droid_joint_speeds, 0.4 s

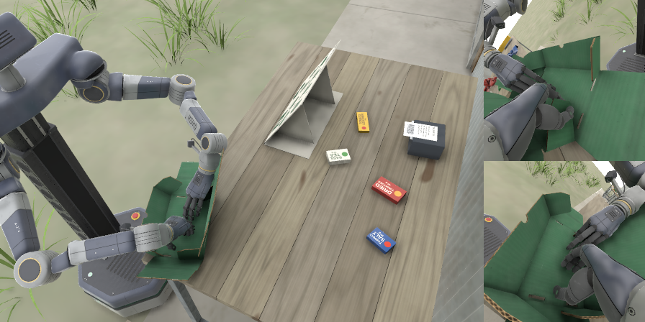R joints 27 64 -74 67 91 -77 -66, 515 -54 851, 2 -3 -100, -16 99 -3, 43, tips 15 18 124, 21 75 125, 4 76 125, -12 76 121, -27 78 110. L joints 37 70 -86 71 102 -74 -79, 507 115 844, 8 3 -100, 27 96 5, 31, tips 29 -51 119, 20 -59 124, 5 -134 117, -14 -122 115, -28 -103 103. Torso joints 551. Base. Camera 1052 -436 1922, -35 54 -76, 89 45 -9

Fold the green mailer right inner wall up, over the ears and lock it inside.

[0.00, 0.00, 0.00, 0.00, 0.00, -0.01, -0.01, 0.55, 0.000, 0.000, 0.000, 0.000, 0.000, 0.000, 0.000, 0.000, 0.000, 0.000, 0.000, 0.000, 0.000, 0.000, 0.000, 0.00, 0.00, 0.00, 0.00, 0.00, 0.00, 0.00, 0.71, 0.018, 0.020, 0.008, -0.001, -0.021, 0.006, 0.000, 0.000, 0.000, 0.000, 0.000, 0.000, 0.001, 0.000, 0.003, 0.000, 0.000, 0.000, 0.000]
